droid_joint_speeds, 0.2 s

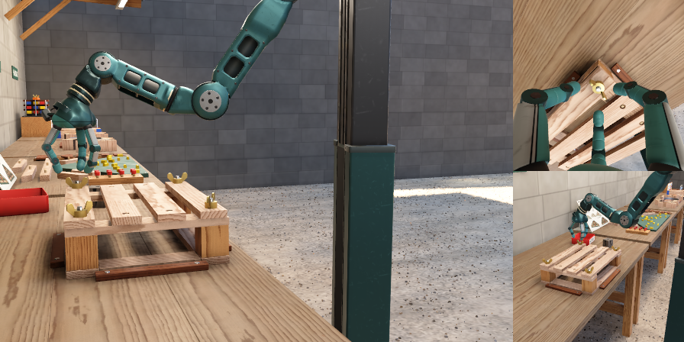R joints -7 27 88 16 -78 157, 576 92 157, 1 0 -100, -85 -53 -1, 57, tips 0 -40 152, 30 17 152, -30 17 152. Torso joints 812. Base. Camera 173 1365 306, -2 -99 -13, -100 2 0

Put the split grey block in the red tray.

[0.01, 0.02, 0.01, 0.00, -0.03, 0.00, 0.47, 0.000, 0.001, 0.008, 0.025, 0.011, 0.000, -0.024, 0.014, 0.000, 0.000, 0.000, 0.000, 0.00]
